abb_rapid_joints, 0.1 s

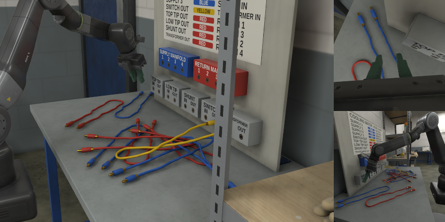R joints -34 44 63 -3 46 6, 675 327 116, 38 22 -90, 49 -87 0, 29. Torso joints 366. Base. Camera 60 -1128 498, 44 84 -31, 89 -46 1
MoveAbsJ [-33.9,44.0,63.4,-2.5,46.4,5.7], vmax, fine, tool0;
g_MoveTo 29.3;
Set_torso [365.5];
Set_base [0.0,0.0,0.0];

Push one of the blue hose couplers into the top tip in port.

MoveAbsJ [-36.6,50.2,54.6,-1.9,48.3,4.5], vmax, fine, tool0;
